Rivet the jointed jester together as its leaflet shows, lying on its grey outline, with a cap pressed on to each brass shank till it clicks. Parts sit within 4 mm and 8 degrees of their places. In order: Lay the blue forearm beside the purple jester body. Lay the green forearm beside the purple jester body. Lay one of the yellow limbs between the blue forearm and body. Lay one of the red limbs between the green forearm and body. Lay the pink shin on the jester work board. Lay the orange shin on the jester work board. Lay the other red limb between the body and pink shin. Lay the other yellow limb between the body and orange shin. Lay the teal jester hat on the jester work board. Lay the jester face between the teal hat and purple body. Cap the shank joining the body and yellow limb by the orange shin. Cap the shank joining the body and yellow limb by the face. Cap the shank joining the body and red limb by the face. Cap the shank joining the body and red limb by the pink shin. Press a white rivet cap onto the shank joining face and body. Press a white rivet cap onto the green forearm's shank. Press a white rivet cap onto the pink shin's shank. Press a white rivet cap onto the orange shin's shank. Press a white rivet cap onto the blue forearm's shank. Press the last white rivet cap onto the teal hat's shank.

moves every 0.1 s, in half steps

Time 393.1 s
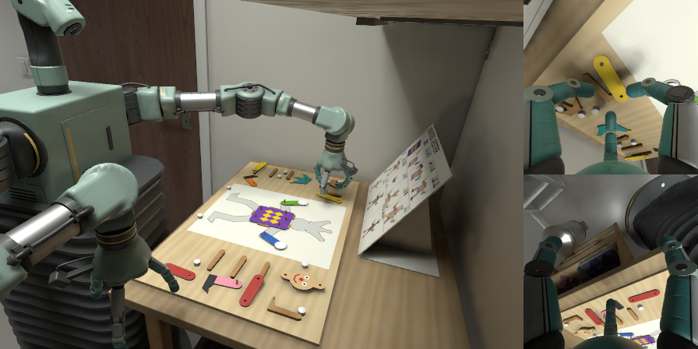C526 R445619357500600500485500599142t500418647i571541647m429541647e410565296 L559626489501600509450508414048t500532632i528484632m472484632e491557502

L495498503
hold
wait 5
L496506500498500501500
L496516500496500502500
L496524500
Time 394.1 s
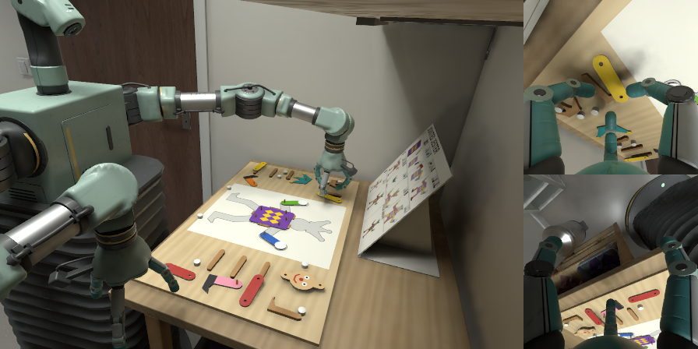C526 R445619357500600500485500599142t500418647i571541647m429541647e410565296 L559627489501600508450507413048t500532632i528484632m472484632e491558502

L496526502
L495522503
L495514503
hold
hold
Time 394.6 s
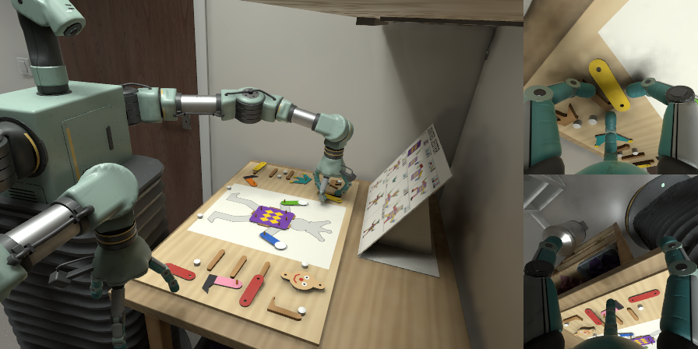C526 R445619357500600500485500599142t500418647i571541647m429541647e410565296 L559632489500600507450506413048t500532632i528484632m472484632e491561502

L496498500
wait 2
Lt500496500i496502500m504502500
L496496502
hold
Lt500494500i496502500m504502500
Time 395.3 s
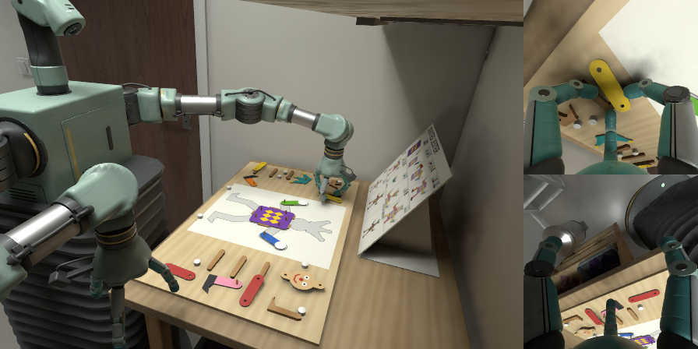C526 R445619357500600500485500599142t500418647i571541647m429541647e410565296 L559632489500600507450506413040t500528632i524486632m476486632e491561502

Li496502500m504502500
L494496501t500495500i496502500m504502500
Lt500497500i496502500m504502500
Lt500503500i496502500m499500500
Li496502500
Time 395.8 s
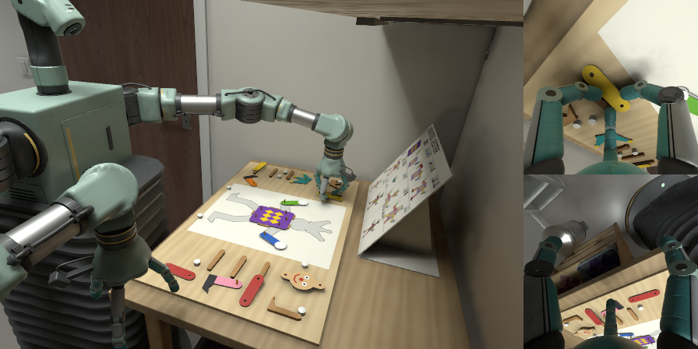C526 R445619357500600500485500599142t500418647i571541647m429541647e410565296 L559632489500600507450506413030t500524632i518489632m480488632e491561502

Li496502500
Lt500501500i496503500
Li496503500
Li496503500
Li496502500
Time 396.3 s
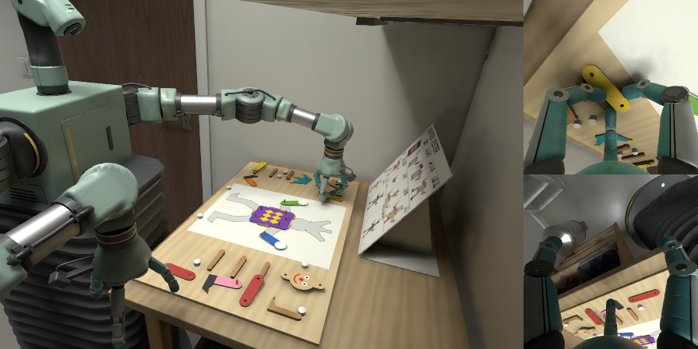C526 R445619357500600500485500599142t500418647i571541647m429541647e410565296 L559632489500600507450506413028t500526632i513493632m478487632e491561502

Li496502500
Li496502500
Li496502500
Li496502500
Li496503500
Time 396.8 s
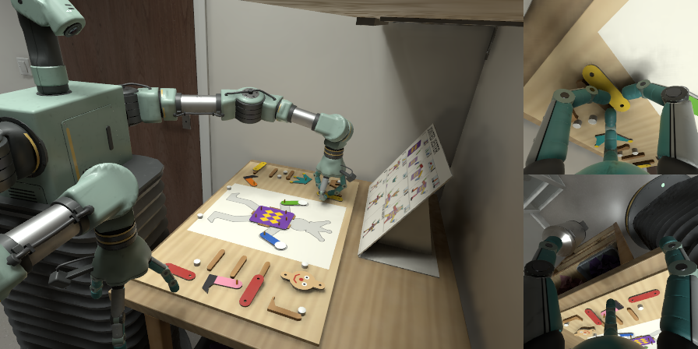C526 R445619357500600500485500599142t500418647i571541647m429541647e410565296 L559632489500600507450506413024t500526632i507496633m478487632e491561502

Li496503500
Lt500496499i498501498m502502499
L496494500t500494499i497502497m505503498
L495480498
L490464494500502500500t500496499m504502499
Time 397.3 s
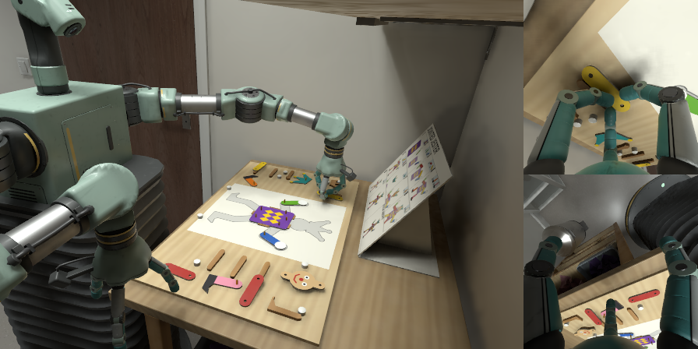C526 R445619357500600500485500599142t500418647i571541647m429541647e410565296 L559631489500600507450506414016t500522632i503498630m481488631e491560502

L474452477499518498500t500496499i498501500m503503499e495456522
L455452457499538498500m503504499
L434460436497562499500t500496498m504504498
L420470421497578499500t500496498
L413480411495584498500
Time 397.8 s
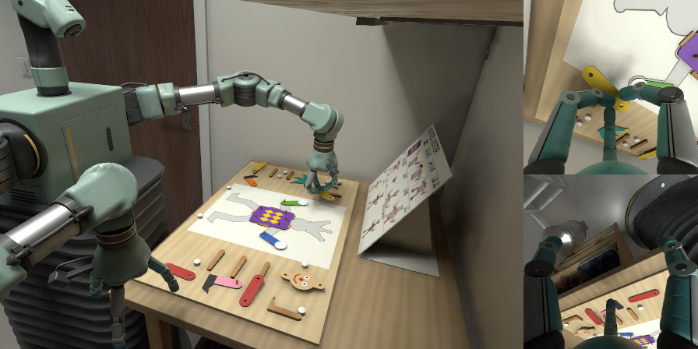C526 R445619357500600500485500599142t500418647i571541647m429541647e410565296 L548622477504600506422507438014t500521633i501499630m481487632e488550511

L412486407495582498500
L412492407496578500500
L412496407496578500500m503506497
L412500407496580500500
L413504406494586501500
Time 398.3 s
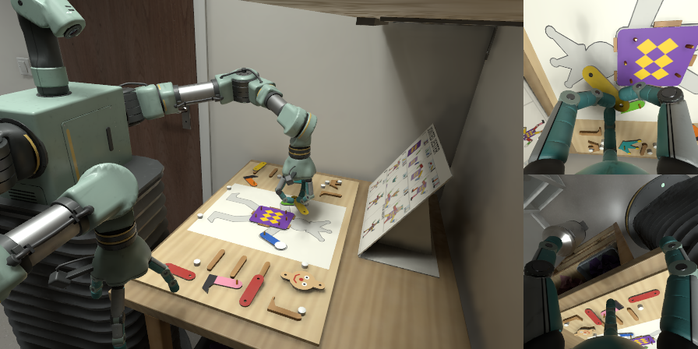C526 R445619357500600500485500599142t500418647i571541647m429541647e410565296 L529622456507600499400507494014t500521633i501499630m481487632e487548515

L419508412495590503500
L425512421495592503500
L440516438495586503500
L455518453496574502500
L471522472497556504500
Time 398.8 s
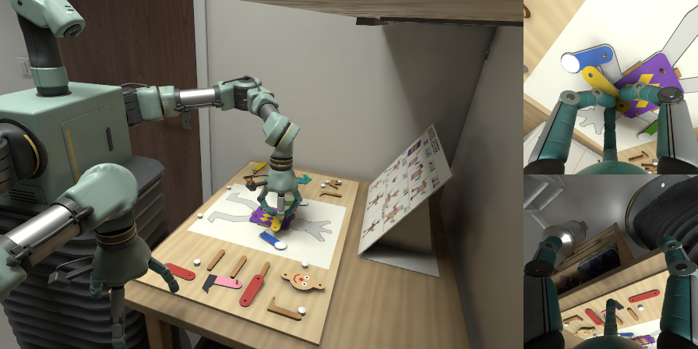C526 R445619357500600500485500599142t500418647i571541647m429541647e410565296 L516625440502600493417506555014t500521633i501499630m481487632e489554510

L481520483499538503500
L490514494498520501500
hold
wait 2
L499498503500500500500
hold
